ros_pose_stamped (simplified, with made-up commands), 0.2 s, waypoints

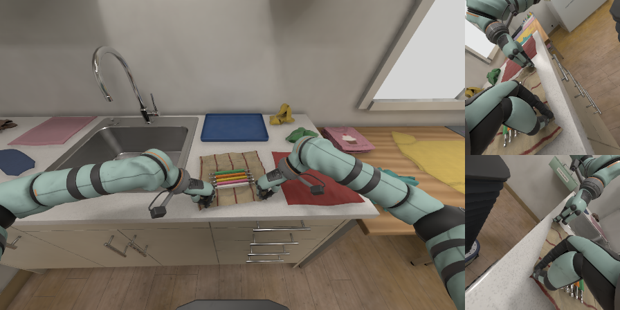R 422 -101 930, -1 0 -100, -3 100 0, 0, tips 12 36 102, 14 44 103, 5 38 52. L 395 80 933, -1 0 -100, -30 95 0, 0, tips 8 -38 101, 17 -40 104, 5 -36 61. Base. Head 0 35. Camera 154 0 1363, 73 0 -68, 0 -100 0
right_pose: {position: {x: 0.4220, y: -0.1010, z: 0.9301}, orientation: {x: 0.017, y: -1.000, z: -0.001, w: 0.004}}
right_gripper: {position: 0.0000}
right_thumb: {thumb_x: 0.0119, thumb_y: 0.0357, thumb_z: 0.1021}
right_index: {index_x: 0.0142, index_y: 0.0438, index_z: 0.1033}
right_middle: {middle_x: 0.0053, middle_y: 0.0376, middle_z: 0.0525}
left_pose: {position: {x: 0.3953, y: 0.0802, z: 0.9335}, orientation: {x: 0.152, y: -0.988, z: 0.001, w: 0.003}}
left_gripper: {position: 0.0000}
left_thumb: {thumb_x: 0.0082, thumb_y: -0.0382, thumb_z: 0.1008}
left_index: {index_x: 0.0171, index_y: -0.0396, index_z: 0.1043}
left_middle: {middle_x: 0.0049, middle_y: -0.0362, middle_z: 0.0608}
base: {forward: 0.0000, left: 0.0000, turn_left: 0.000}
head: {pan: 0.000, tilt: 0.611}

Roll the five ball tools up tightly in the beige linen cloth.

right_thumb: {thumb_x: 0.0164, thumb_y: 0.0592, thumb_z: 0.0894}
right_index: {index_x: 0.0192, index_y: 0.0213, index_z: 0.0897}
right_middle: {middle_x: 0.0053, middle_y: 0.0371, middle_z: 0.0531}
left_pose: {position: {x: 0.3955, y: 0.0813, z: 0.9361}, orientation: {x: 0.160, y: -0.987, z: 0.002, w: -0.001}}
left_gripper: {position: 0.0038}
left_thumb: {thumb_x: 0.0102, thumb_y: -0.0262, thumb_z: 0.1028}
left_index: {index_x: 0.0161, index_y: -0.0516, index_z: 0.1073}
left_middle: {middle_x: 0.0049, middle_y: -0.0366, middle_z: 0.0620}
base: {forward: 0.0001, left: -0.0001, turn_left: 0.000}
